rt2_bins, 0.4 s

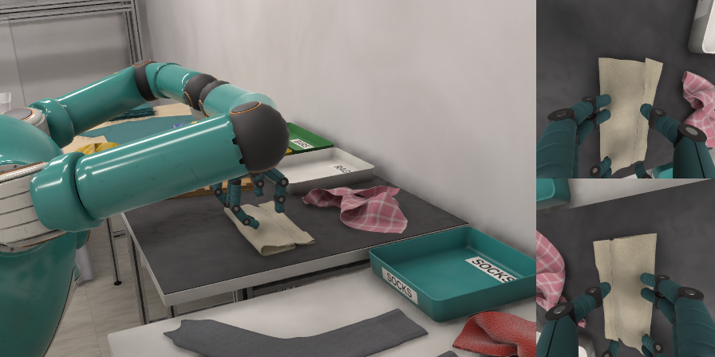R 501 -48 57, 28 0 -96, -96 2 -28, 40, tips 0 -29 145, 12 28 147, -12 28 147. L 502 70 56, 27 0 -96, 96 -2 27, 40, tips 0 29 145, 12 -28 147, -12 -28 146. Base. Camera 114 -1171 498, 32 90 -30, 93 -36 -8

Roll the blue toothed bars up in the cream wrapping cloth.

0 124 128 122 128 130 128 174 128 128 128 128 128 128 128 128 128 125 128 123 128 129 128 174 128 128 128 128 128 128 128 128 128 128 128 128
